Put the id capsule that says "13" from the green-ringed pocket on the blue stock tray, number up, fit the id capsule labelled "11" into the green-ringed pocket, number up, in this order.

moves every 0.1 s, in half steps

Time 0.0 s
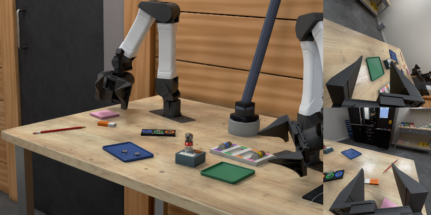C514 R456597695464521409410468528075 L561599553405532498477437574075

R500500500500500500460
R511508493513494510460
R526520483532484524460
R542530474557470549480
R556536466582456573500
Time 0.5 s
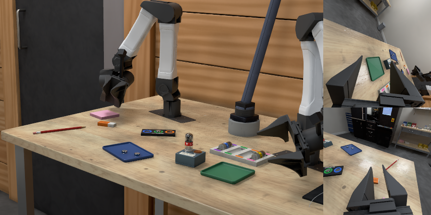C514 R459597693466527410413455519027 L561599553405532498477437574075

R560536464597446591500
R557538467599440600500
R550534472597438603500
R536524475590436606500
R528518477584432605500
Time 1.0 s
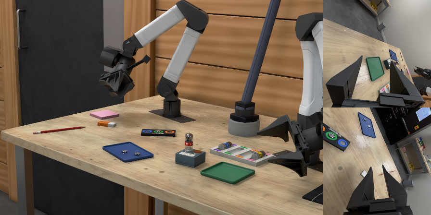C514 R470599684472552419458418462027 L561599553405532498477437574075

R523514477576430602500
R522510476568426600500
R523508474561424593500
R525508471554422589500
R524506468550420584500
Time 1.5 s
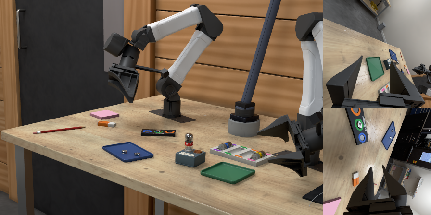C514 R479601676480564425528431433027 L561599553405532498477437574075

R526510464546418579500
R526512464544418574500
R526514464541418572500
R525518463540418569500
R525526463539418566500
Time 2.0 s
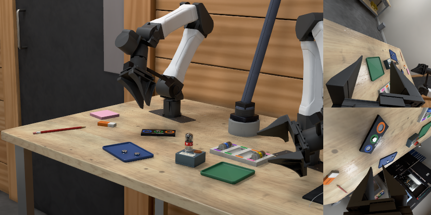C514 R488603667492572431578461450027 L561599553405532498477437574075

R525530463539418566500
R525534466539420563500
R527536467538422561500
R523536474535434550500
R514532481529452537500
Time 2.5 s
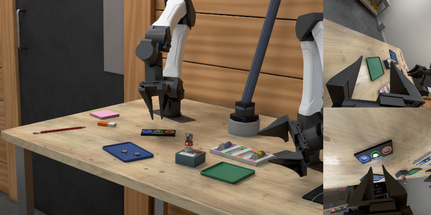C514 R499612659501585447600496495027 L561599553405532498477437574075

R503522488520470524500
R494510491514484516500
R490500494508490510500
R490494494
hold
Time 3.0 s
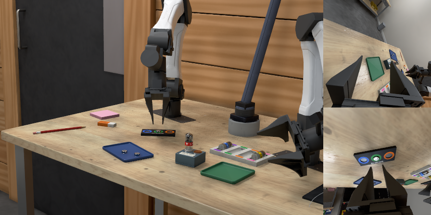C514 R500615658501588453600501503027 L561599553405532498477437574075

hold
hold
hold
R494498499501496505500
R498510499497500505500
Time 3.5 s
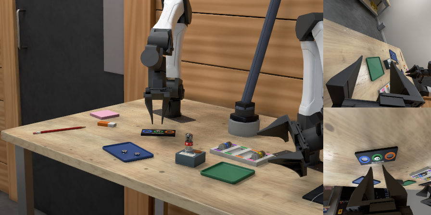C514 R500615658501588453600501504027 L561599553405532498477437574075

R501524498490506505500
R503530502
R505532508
R502514501493506503500
R498500492
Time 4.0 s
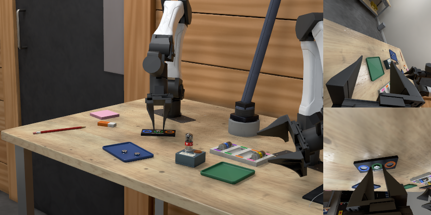C514 R501620661500588453600502503027 L561599553405532498477437574075

hold
hold
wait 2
R497504489496504500500
R496510484498506499500
hold
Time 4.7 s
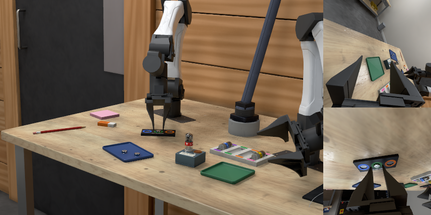C514 R501620660500588452600501502027 L561599553405532498477437574075

R498510485
R497506486498506499500
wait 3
R498506487497506498500
hold
hold
R499506486498506499500
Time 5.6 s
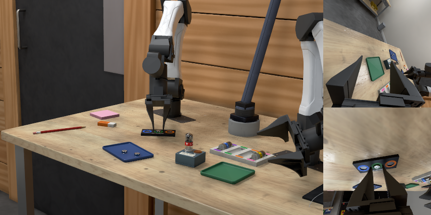C514 R501620660500588453600500500027 L561599553405532498477437574075

hold
hold
R498506487498506499500
hold
hold
hold
R498506487498504499500
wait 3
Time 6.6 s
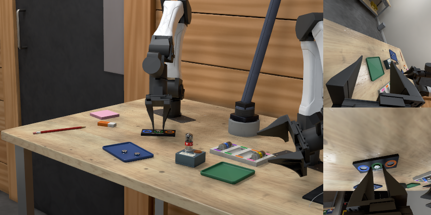C514 R501621660499588453600500499027 L561599553405532498477437574075

R498506487497506498500
R501506487
R501506487498506496500
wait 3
R501506487498506496500
hold
hold
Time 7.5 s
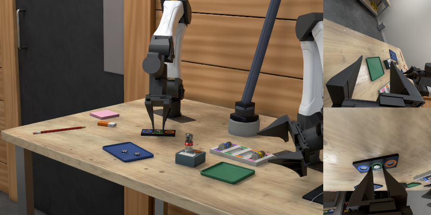C514 R501620660499588452600499497027 L561599553405532498477437574075

hold
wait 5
R503508488498506496500
hold
hold
R502508489
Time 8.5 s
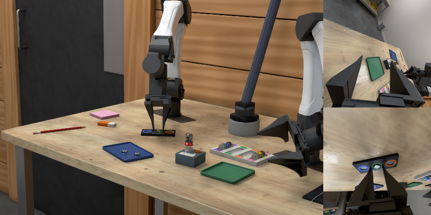C514 R501620659499588452600499495027 L561599553405532498477437574075

hold
hold
hold
R502508489498504496500
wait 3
R503498488495504497500
R501490487489504498500
R501488487
R500490484
R502498489493504496500
R502508492498504496500
hold
R503508495500502496500
hold
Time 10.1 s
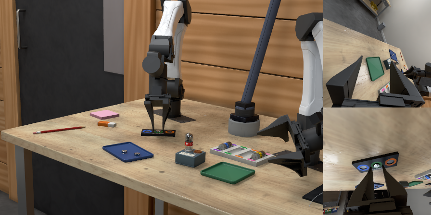C514 R501620659498587451600498494027 L561599553405532498477437574075

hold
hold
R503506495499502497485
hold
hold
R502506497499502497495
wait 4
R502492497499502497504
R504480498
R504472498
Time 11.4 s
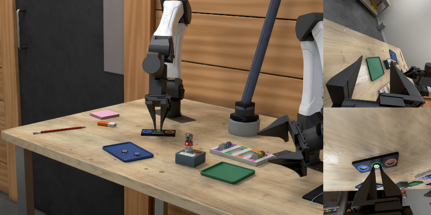C514 R501620659498587452600499494015 L561599553405532498477437574075

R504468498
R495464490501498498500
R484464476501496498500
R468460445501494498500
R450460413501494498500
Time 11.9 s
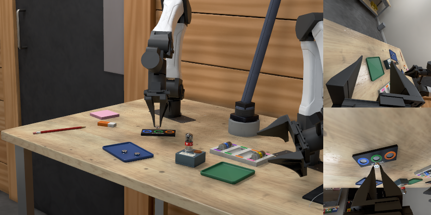C514 R499616656498587451600499494016 L561599553405532498477437574075

R437468387498494499500
R431474374495494501504
R435488383498494499500
R441504394504494498504
R442514395
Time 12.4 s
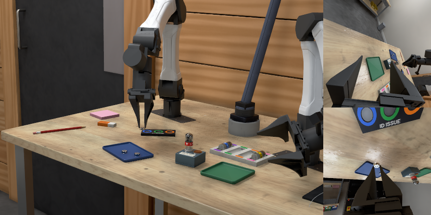C514 R488612637497587450600500494015 L561599553405532498477437574075

R445520399
R453522408503496499500
R460520420498496499500
R474518447
R484516469
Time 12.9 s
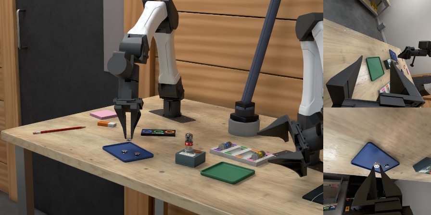C514 R478615617496587450600501494015 L561599553405532498477437574075

hold
R492506490
hold
hold
R489522503503500502500
R486542515507502504500
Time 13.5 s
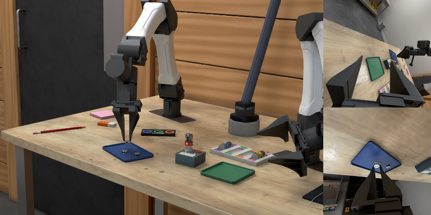C514 R477616617497587451600501494015 L561599553405532498477437574075

R484554518509502505500
R485562521510502506500
R495558516510504503500
R506548506508504502500
R507534500
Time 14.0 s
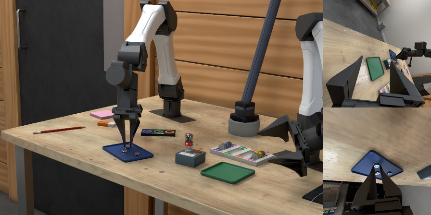C514 R478621619496588453600501494015 L561599553405532498477437574075

R505528499504504500500
hold
hold
R504528505506504501512
R503522507
R502492501502502501500
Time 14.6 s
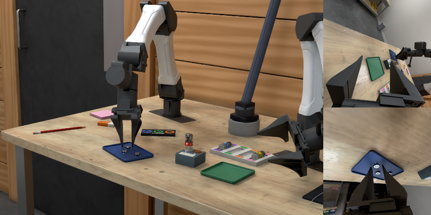C514 R478621618496588453600501494027 L561599553405532498477437574075

R498460496498502503500
R497448493
R497444489
R496454476498504503500
R495474466501504503500
R492490448498504503500
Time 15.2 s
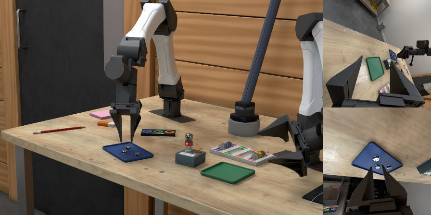C514 R477616616495588452600502493027 L561599553405532498477437574075

R487506433495504504500
R489528442496502502500
R493538461
R499540483502502501500
R503536495503502502500
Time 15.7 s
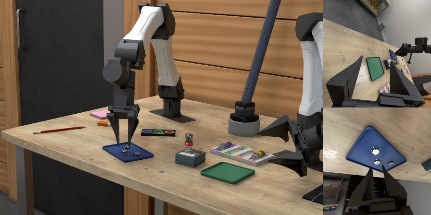C514 R476617609495587451600502494027 L561599553405532498477437574075

R504530498503502502500
hold
R505530503
hold
hold
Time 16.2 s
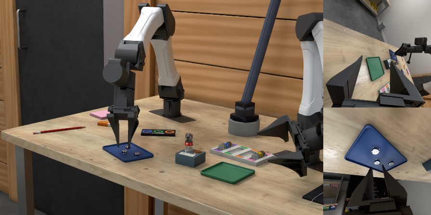C514 R476618609495587450600502494027 L561599553405532498477437574075

R504536500504508498500
R504542498501512494500
R504546500502512492500
R507548504504510493500
hold
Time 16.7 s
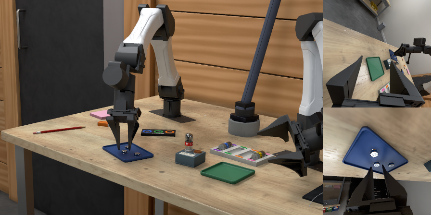C514 R476620609495587450600500490027 L561599553405532498477437574075

R504536505
hold
R501528503504504498500
hold
R502530504
R502530504505504499485
hold
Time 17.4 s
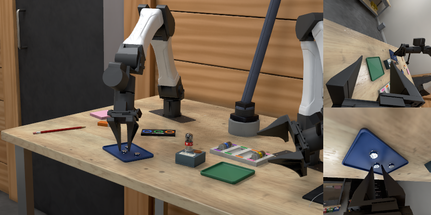C514 R477621609495587450599500490016 L561599553405532498477437574075

hold
R502528504505504499495
hold
R502528504505502499495
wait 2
R502492501500502500504
R503462499496502500500
R512454512496496500500
R523452528496488500500
R537440551490484501500
R552432576484482504500
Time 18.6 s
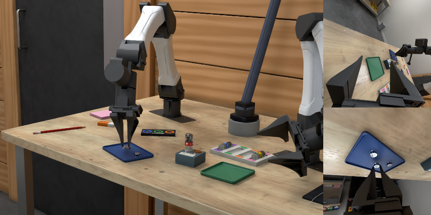C514 R478616612496586449600500491015 L561599553405532498477437574075

R563442597482480503500
R565452601479482504500
R565468598480482502500
R564482599482482503500
R563492604485482502500
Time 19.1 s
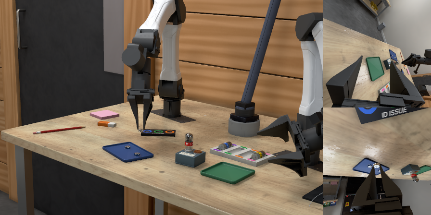C514 R489611635498583445600501497015 L561599553405532498477437574075

R564500607486482501500
R564510614488482500500
R561520612492484498500
R555526594495488497500
R543524568496494495500
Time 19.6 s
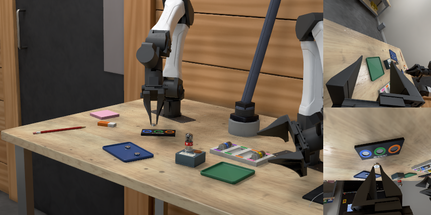C514 R498613656500581441600501502015 L561599553405532498477437574075

R524518538494498499500
R508510514492502502500
R502504501
hold
hold
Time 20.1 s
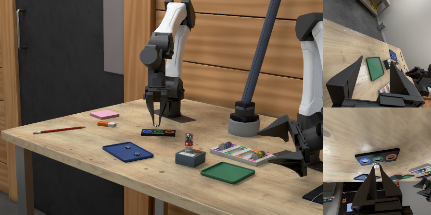C514 R499615659500580440600502502015 L561599553405532498477437574075

hold
R501498494495502501500
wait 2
R507512492497500501500
R512524491
R519530493498498496500
R519530495500496493500
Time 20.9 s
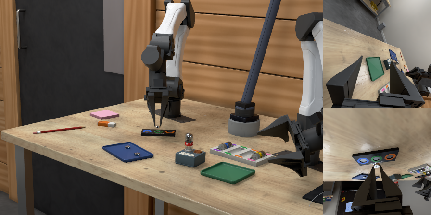C514 R501616658501579439600502504015 L561599553405532498477437574075

R515524498502498492500
hold
R511510497
hold
R511508497
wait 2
R508512502502492501500
R504516509504488505500
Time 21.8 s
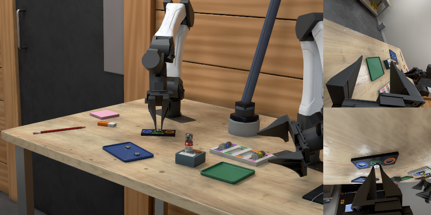C514 R501618659502580440600501504015 L561599553405532498477437574075

R503520511
R503524514507488504500
hold
hold
hold
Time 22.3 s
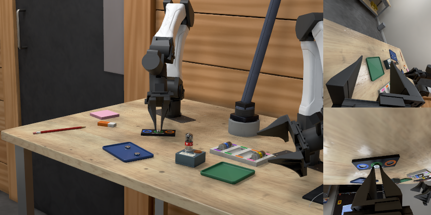C514 R501619660502581441600503508015 L561599553405532498477437574075

hold
R504516509
R504518512
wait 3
R505514508
hold
hold
R505514508504496500512
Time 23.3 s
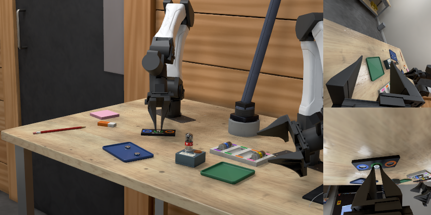C514 R501620660502581442600503508015 L561599553405532498477437574075

hold
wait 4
R501494505502498501500
R500476504499502502500
R496462507498514503500
R491446511495528504500
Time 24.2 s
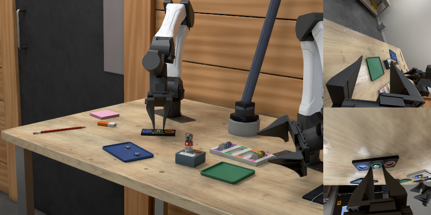C514 R501619661501582442600503507027 L561599553405532498477437574075

R481424512487542506500
R468406514479552508500
R450400517474556508500
R436400520471558508500
R425406520471558506500
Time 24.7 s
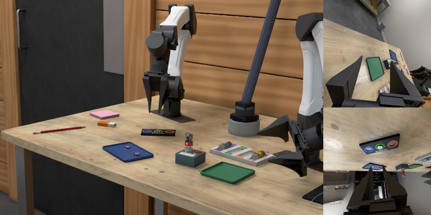C514 R495603662482571432598506481027 L561599553405532498477437574075

R419412521470558507500
R417412517467554508500
R419414514464550509500
R424430513465544507500
R430450511467538504500
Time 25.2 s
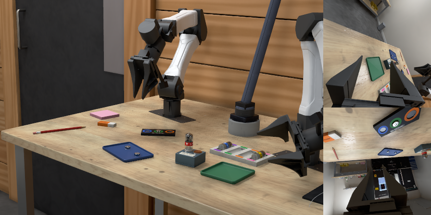C514 R482592666460559430588504453027 L561599553405532498477437574075

R447462506473530502500
R464476502
R484486495486510501500
hold
hold
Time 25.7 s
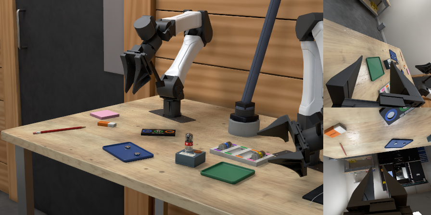C514 R476589667452554431583502444027 L561599553405532498477437574075

hold
hold
hold
hold
hold
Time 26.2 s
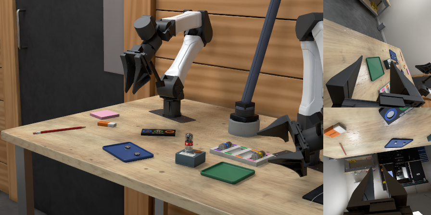C514 R476589667452553431583501444027 L561599553405532498477437574075

hold
hold
hold
hold
hold
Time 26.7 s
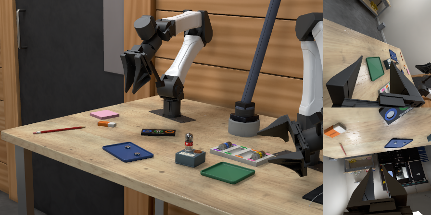C514 R476589667452553431583501444027 L561599553405532498477437574075

done
